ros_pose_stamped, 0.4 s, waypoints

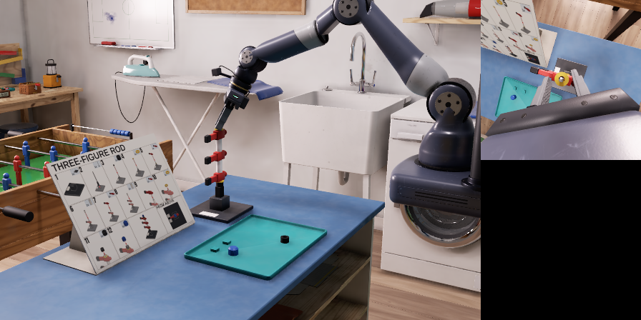R 719 118 1028, 38 25 -89, 56 -83 0, 42. Base. Camera -308 1640 1407, 51 -82 -26, -85 -53 0
pose: {position: {x: 0.7193, y: 0.1178, z: 1.0282}, orientation: {x: -0.930, y: -0.283, z: -0.227, w: 0.067}}
gripper: {position: 0.0418}
base: {forward: 0.0000, left: 0.0000, turn_left: 0.000}

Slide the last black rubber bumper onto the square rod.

pose: {position: {x: 0.6716, y: 0.0916, z: 1.0469}, orientation: {x: -0.928, y: -0.291, z: -0.222, w: 0.067}}
base: {forward: -0.0001, left: 0.0000, turn_left: 0.000}
